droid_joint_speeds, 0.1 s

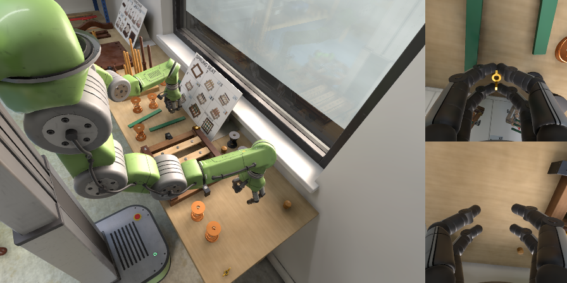R joints 12 1 40 54 141 116 29, 514 -293 109, -1 0 -100, -18 98 0, 46, tips 18 -31 147, 18 32 147, -18 30 147, -18 -31 147. L joints 18 14 16 57 147 104 49, 522 340 53, 1 0 -100, -16 99 0, 0, tips 18 7 146, 18 -6 146, -18 -6 146, -18 7 146. Torso joints 823. Base. Camera 94 -545 911, 43 51 -75, 83 -55 9

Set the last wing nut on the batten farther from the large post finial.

[0.00, 0.01, 0.00, -0.01, 0.00, 0.00, 0.00, 0.63, 0.000, 0.000, 0.000, 0.000, 0.000, 0.000, 0.000, 0.000, 0.000, 0.000, 0.000, 0.000, -0.02, -0.36, 0.36, 0.52, -0.39, 0.72, 0.83, 1.00, 0.000, 0.000, 0.000, 0.000, 0.000, 0.000, 0.000, 0.000, 0.000, 0.000, 0.000, 0.000, 0.000, 0.000, 0.000, 0.00]
